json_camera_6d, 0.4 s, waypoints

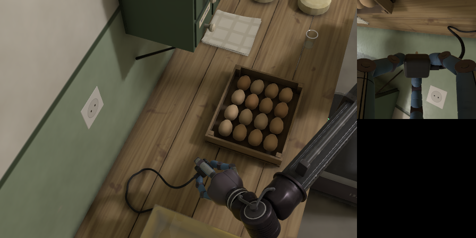R 67 127 1055, -42 -34 84, -90 29 -33, 35, tips 0 -27 145, 24 15 146, -18 11 145. Camera 1139, -4 -53 -85
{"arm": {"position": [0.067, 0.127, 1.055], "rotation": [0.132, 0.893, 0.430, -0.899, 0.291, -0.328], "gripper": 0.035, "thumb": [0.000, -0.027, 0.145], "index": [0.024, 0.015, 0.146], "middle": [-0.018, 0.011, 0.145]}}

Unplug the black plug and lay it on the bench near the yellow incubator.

{"arm": {"position": [0.122, 0.170, 1.083], "rotation": [-0.108, 0.986, 0.125, -0.939, -0.060, -0.337], "gripper": 0.020, "thumb": [0.000, 0.007, 0.125], "index": [-0.017, -0.010, 0.112], "middle": [0.021, -0.012, 0.110]}}
